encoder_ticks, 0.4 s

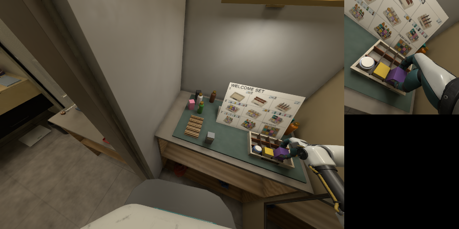R joints -2 55 93 45 -54 17, 445 -534 114, 0 0 -100, 98 -19 0, 39, tips 14 18 125, 24 71 125, 7 72 126, -10 43 56, -22 42 51. Torso joints 436. Base. Camera 68 9 717, 65 13 -75, 20 -98 0
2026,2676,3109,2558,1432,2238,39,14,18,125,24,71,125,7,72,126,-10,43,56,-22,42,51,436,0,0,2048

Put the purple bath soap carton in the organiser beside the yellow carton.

2047,2619,3062,2528,1441,2187,24,15,27,123,23,67,125,7,66,125,-11,43,56,-22,41,51,436,0,0,2048
